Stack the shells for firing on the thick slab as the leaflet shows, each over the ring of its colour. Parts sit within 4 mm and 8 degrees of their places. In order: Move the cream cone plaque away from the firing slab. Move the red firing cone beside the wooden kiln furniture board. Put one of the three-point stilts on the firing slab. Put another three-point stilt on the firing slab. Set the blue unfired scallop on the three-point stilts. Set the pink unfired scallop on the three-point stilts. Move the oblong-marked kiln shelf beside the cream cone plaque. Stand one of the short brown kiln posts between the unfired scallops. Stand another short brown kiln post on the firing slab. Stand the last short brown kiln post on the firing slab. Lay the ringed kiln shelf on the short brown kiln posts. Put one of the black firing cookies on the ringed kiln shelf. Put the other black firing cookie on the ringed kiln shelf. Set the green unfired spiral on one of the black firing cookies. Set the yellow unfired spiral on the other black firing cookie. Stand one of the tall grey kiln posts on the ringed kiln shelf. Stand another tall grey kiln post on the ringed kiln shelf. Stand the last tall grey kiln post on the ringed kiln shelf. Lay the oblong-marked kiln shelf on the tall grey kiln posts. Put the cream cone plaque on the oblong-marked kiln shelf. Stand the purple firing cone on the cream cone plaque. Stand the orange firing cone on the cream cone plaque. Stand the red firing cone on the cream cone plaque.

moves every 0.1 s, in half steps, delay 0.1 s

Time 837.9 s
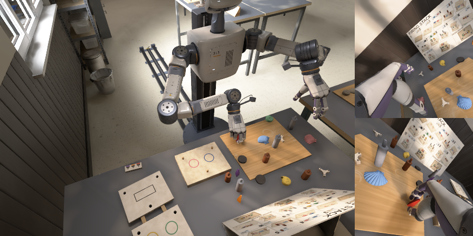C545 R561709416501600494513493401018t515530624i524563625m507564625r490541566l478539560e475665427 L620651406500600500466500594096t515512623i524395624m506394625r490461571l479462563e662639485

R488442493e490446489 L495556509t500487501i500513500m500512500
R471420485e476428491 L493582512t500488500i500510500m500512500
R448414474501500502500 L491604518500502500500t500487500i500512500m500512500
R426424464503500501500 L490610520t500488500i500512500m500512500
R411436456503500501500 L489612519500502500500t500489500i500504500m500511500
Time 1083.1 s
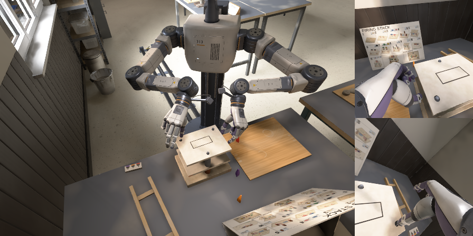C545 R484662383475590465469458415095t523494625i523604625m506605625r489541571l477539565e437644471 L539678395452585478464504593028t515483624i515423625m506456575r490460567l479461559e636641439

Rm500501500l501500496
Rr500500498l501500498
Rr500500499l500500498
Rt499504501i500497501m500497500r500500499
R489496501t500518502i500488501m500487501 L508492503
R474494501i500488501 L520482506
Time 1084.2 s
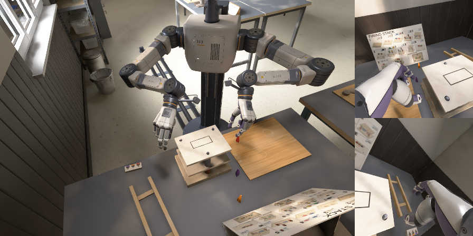C545 R472667384483594469478466409061t515511624i523587625m506587625r490540566l479539559e427645479 L549669398458589482467504594028t515483624i515423625m506456575r490460567l479461559e642634443

R405572501521470492500t500503500i500495500m500495500 L589450524512508470500
R405572501519470493500t500499500m501500500e461500547 L588452522512508470500
R402574500519470493500t500505500i500498500m500498500r500500499 L588454522512508470500
R402574500520470495500t500499500i500499500m500499500r500500501 L585454522510508471500
R407572500522468496500t500508499i500495499m500495499r500500499l500500499 L581456521510508473500
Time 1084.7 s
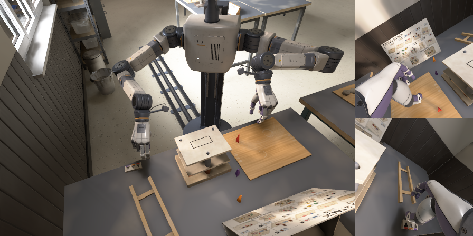C545 R448685385496599484501484401046t515517624i523577626m506578625r490540566l479539559e415646492 L572657404483598493474502597028t515483624i515423625m506456575r490460567l479461559e653625452

R420570498521470499500t500499500i500499500m500499500r500500501l500499500 L566466518508506479500
R431566499517474499500l500500501 L549476514506504484500
R453560500511484499500l500500501 L528488507504502489500
R470552501t500499500
R487534500501498502500
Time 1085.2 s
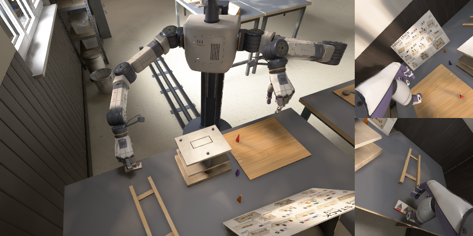C545 R429702385501600500523499403042t515518624i523575625m506575625r490540567l478539560e418649490 L587649408499600499479500598028t515483624i515423625m506456575r490460567l479461559e659622459

hold
L500500500
hold
R498500501
R498500501
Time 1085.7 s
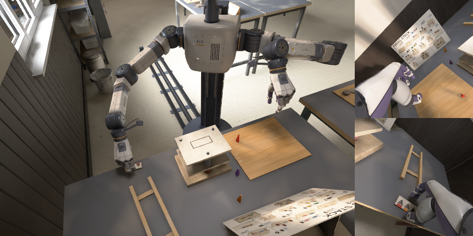C545 R428707385500600500524500403042t515519624i523575625m506576625r490540567l478539560e419651490 L588649408500600500479500598028t515483624i515423625m506456575r490460567l479461559e659622459

hold
R500504500
R500518500
R501532502
R500536500
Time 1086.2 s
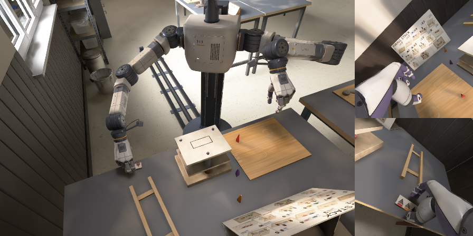C545 R427709385500600500524500403042t515519624i523575625m506576625r490540567l478539560e419652490 L588649408500600500479500598028t515483624i515423625m506456575r490460567l479461559e659622459

R498532501
R500518500
hold
R500500500
Rt500508500i500492500m500492500
Rt500512500i500488500m500488500
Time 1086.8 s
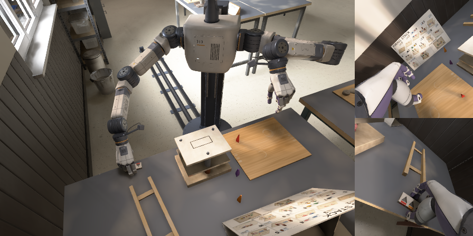C545 R427714386500600500524500403042t515519624i523575625m506576625r490540567l478539560e421655489 L587649408500600500479500598028t515483624i515423625m506456575r490460567l479461559e659622459

Ri500489500m500488500
Rt500503499i500498499m500499499r500500499l501500499
Rt501510497i499497498m500498498r500500497l501500498
Rt502519494i499493497m500494496l501500497
Rt502521493i499490497m500491496r500500497
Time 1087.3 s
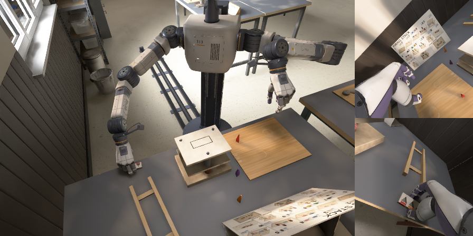C545 R427714386500600500524500403027t515526624i524567625m506568625r490540566l479539559e420655489 L587649408500600500479500598028t515483624i515423625m506456575r490460567l479461559e659622459

Rt502520494i499488497m499490496r500500497l501500497
Rr500500497
Rm499490497r500500497l501500498
Rr500500497l500500498
hold
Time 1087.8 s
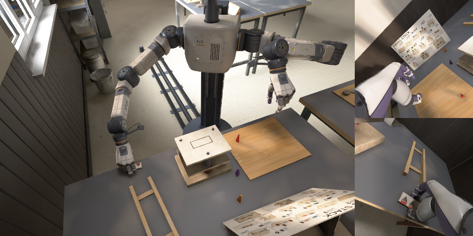C545 R427714386500600500524500403025t515527624i524567625m506567624r490540561l479539555e420655489 L587649408500600500479500598028t515483624i515423625m506456575r490460567l479461559e659622459

R500484500t502520494r500501497l500500498
R500464500
R500434500e484466503
R500408500r499501498l500501499e479454503
R502392499e481450502
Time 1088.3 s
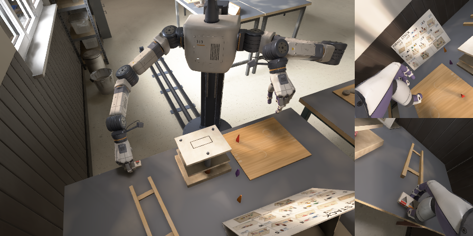C545 R427708386500600500524500403025t515527624i524567625m506567625r491541558l479539553e419652490 L587649408500600500479500598028t515483624i515423625m506456575r490460567l479461559e659622459

R503386501e485452501
R513386500e490454498
R529388502r500502499l500501499e494452492
R556406502
R580426502500498500500
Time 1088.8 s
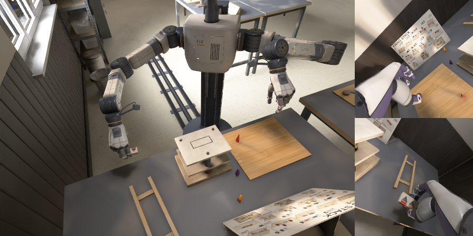C545 R430680386500600500524500403025t515527624i524567625m506567625r490542556l478540552e415639490 L587649408500600500479500598028t515483624i515423625m506456575r490460567l479461559e659622459

R601452503500496500500
R612470502502494499500
R616480502502494499500e524488471
R616484502e527490469
R617482504500496500500e532488465
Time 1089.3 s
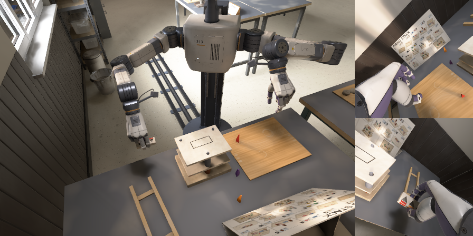C545 R454668386500600500527500404025t515527624i524567625m506567625r490543556l478541551e419635485 L587649408500600500479500598028t515483624i515423625m506456575r490460567l479461559e659622459

R619482503500494500500e537488462
R616482502
R616482502499496498500
R616482502499496498500
R617486504500494500500
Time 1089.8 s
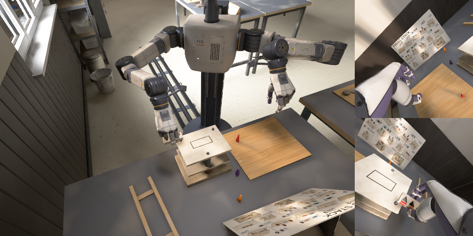C545 R484663387500600500530500405025t515527624i524567625m506567625r490543556l478541551e428632475 L587649408500600500479500598028t515483624i515423625m506456575r490460567l479461559e659622459

R608500504
R601518503500496500500e553502468
R572534502e537510480
R538540500e520514491
R512532501
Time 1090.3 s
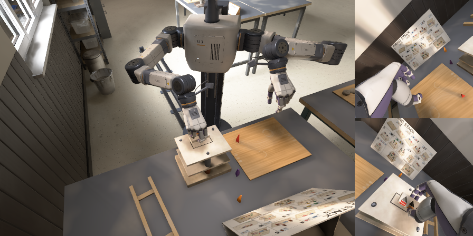C545 R510665387500600500534500406025t515527624i524567625m506567625r490543556l478541551e442632466 L588649408500600500479500598028t515483624i515423625m506456575r490460567l479461559e659622459

R501516502
hold
hold
hold
R497508499
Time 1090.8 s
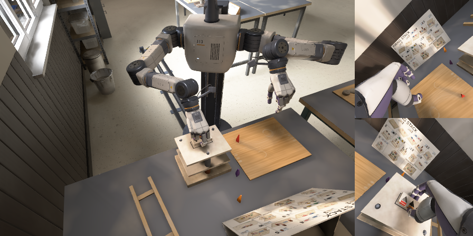C545 R511669387500600500534500406025t515527624i524567625m506567625r490543556l478541551e442634466 L588649408500600500479500598028t515483624i515423625m506456575r490460567l479461559e659622459

R497518499499498498500
R498516501
Rt500515496i499492498m500493498
Rt500505499i500497499m500498499
R500500500t500499500i500501500m500501500
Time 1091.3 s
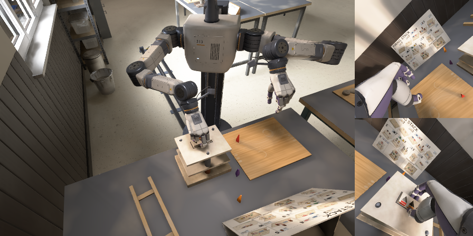C545 R511672387501600499534499406025t515527624i524567625m506567625r490543556l478541551e442635467 L587649408500600500479500598028t515483624i515423625m506456575r490460567l479461559e659622459

Rt501497500i500503500m500503500
Rt501495500i500505500m500505500
Rt500494500i500506500m500506500r500498504l500500503
Rr500499504l500499503
Rm500502500r500498507l501498506
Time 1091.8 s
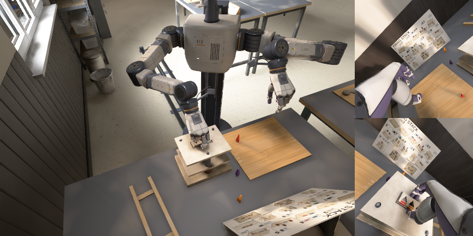C545 R511672387501600499534499406037t515521624i524573625m506573625r490542558l478541552e442635467 L587649408500600500479500598028t515483624i515423625m506456575r490460567l479461559e659622459

Rl500499504
Rr500500504l500500503
Rr500500502l500500502
Rr500500502
hold
Rr500500502l501500501
Rr500499501 Lt500501500i500499500
Rl501500501 Lt500507501i501492501m499499511
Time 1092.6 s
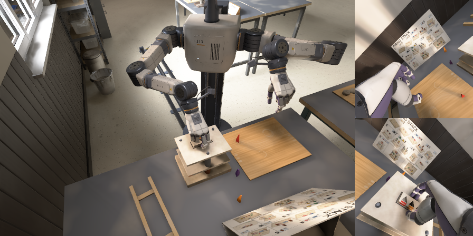C545 R511672387501600499534499406040t515519624i524574625m506574625r490541565l478539559e442635467 L587649408500600500479500598028t515483624i515423625m506456575r490460567l479461559e659622459

Lt500516502i504484502m498486535
Lt500520501i505476500m499463547
Lt500520499i506479498m501442539
Lt500515497i505487497m502457519
Lm501475503
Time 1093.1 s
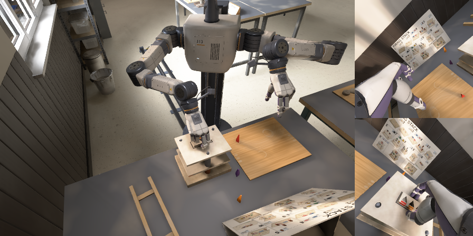C545 R511672387501600499534499406040t515519624i524574625m506574625r490540566l479539559e442635467 L587649408500600500479500598086t515506625i521397625m505413626r490460567l479461559e659622459

Lm500488499
Lm500491499
R496490502 L495506494500502500500t500489501i501511500m500511499
R493470503 L484518485500508500500m500511499
R474456515500502500500 L471534472498516501500t500485501i500510500m500511500
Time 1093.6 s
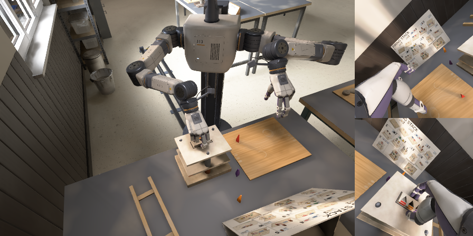C545 R510670388501600499534499406040t515519624i524574625m506574625r490540566l479539559e441635467 L587650408500600500480500598089t515507624i524403626m506402626r490460567l479461559e658622459

R446456535500504500500 L459550455497522499500t500488500i500509499m500512500
R418470552500506500500 L447562445497526499500t500488500i500512500m500512500e475514470
R405490561500506500500 L439568441496530500500t500488500i500512500m500512500
R399504563502506499500e414500572 L438568439496530502500t500489500i500512500m500512500
R402508564503506501500 L441570437496530502500t500490500i500512500m500512500
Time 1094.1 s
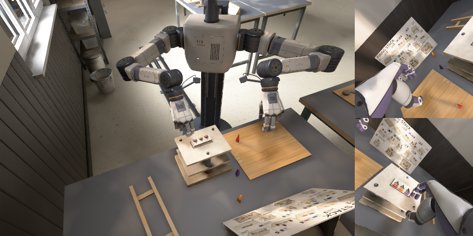C545 R493663399501600499530499405040t515519624i524574625m506574625r490540566l479539559e428633476 L575664395500600498501502600053t515488625i524420625m506419625r490460567l479461559e653626453

R400508565503506501500 L443570436496530502500t500491500i500512500m500512500
R402510564501506502500 L441572437496530500500t500491500i500505500m500505500
R398510564500506500500 L440572438494534501500t500495500i500505500m500504500
R400510565502506499500 L440572438495538503500t500496499i500503499m500503499r500500499e459526469
R402510564502506499500 L446572442495534503500t500497500i500503500m500502500
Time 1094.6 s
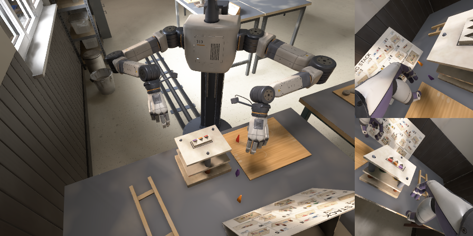C545 R468665415500600499525499403040t515519624i524574625m506574625r490540566l479539559e409634497 L560682380499600495528505596029t515476625i524432625m506432625r490460567l479461559e643633444

R406508562503506501500 L453570447496526502500t500494499i500503499m500503499
R418506552501504502500 L463564460498516501500t500498500i500500501m500500501
R439506540e477488568 L476550474t501494498i499503499m500503499
R463504524500502500500 L490534487t500501500i500499500m500499500
L497516495t500502501i500499500
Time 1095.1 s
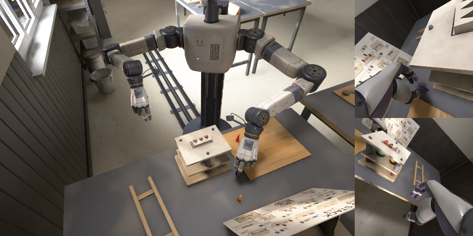C545 R449668428500600500522500402040t515519624i524574625m506574625r490540566l479539559e400633520 L550697370498600494544506590019t515470623i523436625m506435625r490460566l479461559e633640437

hold
hold
R499500498 L500500500
hold
hold
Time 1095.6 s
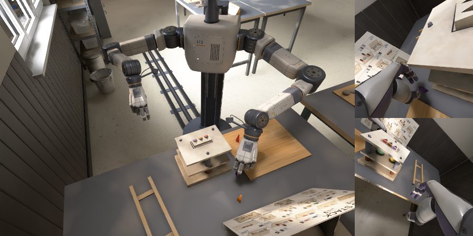C545 R447668429500600500521500402040t515519624i524574625m506574625r490540566l479539559e399633522 L550698369497600494543507590024t515473625i524434625m506434625r490460566l479461559e633641437

R500500500
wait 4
L500516500
L500534500498498501500
L500550500
L502552499e494516501
L502548499
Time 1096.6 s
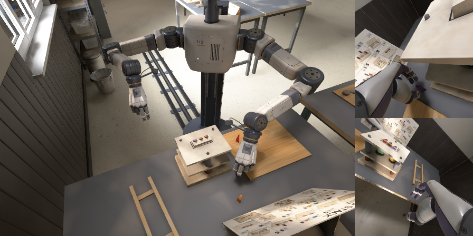C545 R447668429500600500521500402040t515519624i524574625m506574625r490540566l479539559e399633522 L550704369497600493543507590024t515473625i524434625m506434625r490460566l479461559e632643437

L500538500
L498524501
hold
L500502500
Lt500494500i500505500m500504501
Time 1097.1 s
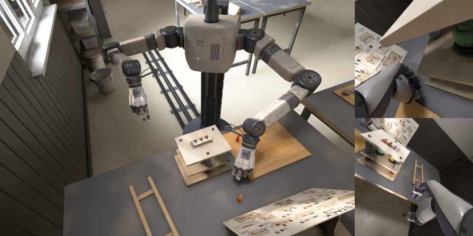C545 R447668429500600500521500402040t515519624i524574625m506574625r490540566l479539559e399632522 L550712369497600493543507590024t515473625i524434625m506434625r490460566l479461559e631646437

hold
Lt500494500i500505500m500505500
Lt500494500i500505500m500506500
Lt500495500i500505500m500506500
Lt500495500i500505500m500505500
